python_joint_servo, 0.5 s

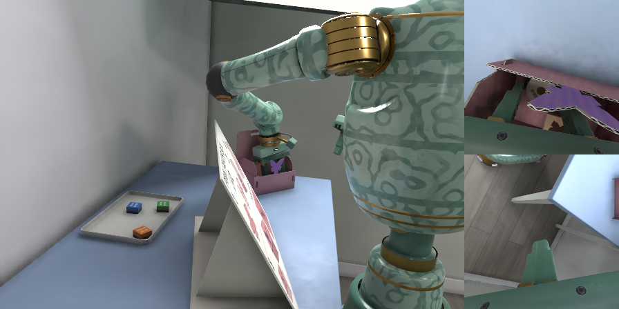R joints 67 49 -83 88 114 -72 49, 477 -219 81, -2 42 -91, -3 91 42, 0. L joints 77 26 -106 87 101 -69 84, 441 87 29, -7 -18 -98, -4 98 -17, 51. Torso joints 378. Base. Camera -517 836 467, 82 -50 -29, -51 -86 5
right.servo_j([1.164, 0.863, -1.447, 1.533, 1.996, -1.259, 0.853])
right.gripper.move(0.000)
left.servo_j([1.338, 0.447, -1.846, 1.511, 1.768, -1.201, 1.459])
left.gripper.move(0.051)
torso.move(0.378)
base.move(0.000, 0.000, 0.000)

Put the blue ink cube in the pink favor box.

left.servo_j([1.360, 0.457, -1.845, 1.540, 1.779, -1.216, 1.486])
left.gripper.move(0.048)
